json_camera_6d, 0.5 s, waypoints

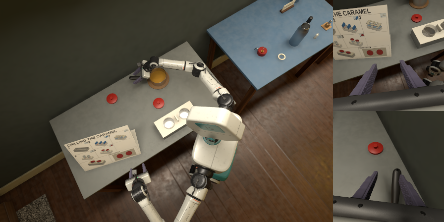R -237 -244 1691, -60 32 73, -8 -94 34, 63. L -170 338 1328, -15 -23 96, 92 -38 5, 66. Base. Camera 1630, -8 -32 -94
{"right": {"position": [-0.237, -0.244, 1.691], "rotation": [-0.793, -0.143, -0.592, -0.083, -0.938, 0.338], "gripper": 0.063}, "left": {"position": [-0.170, 0.338, 1.328], "rotation": [-0.350, -0.899, -0.264, 0.925, -0.376, 0.054], "gripper": 0.066}, "base": [0.000, 0.000, 0.000]}

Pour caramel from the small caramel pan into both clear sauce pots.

{"right": {"position": [-0.247, -0.271, 1.703], "rotation": [-0.788, -0.112, -0.605, -0.119, -0.937, 0.328], "gripper": 0.063}, "left": {"position": [-0.170, 0.338, 1.328], "rotation": [-0.350, -0.899, -0.264, 0.925, -0.376, 0.053], "gripper": 0.066}, "base": [0.000, 0.000, 0.000]}
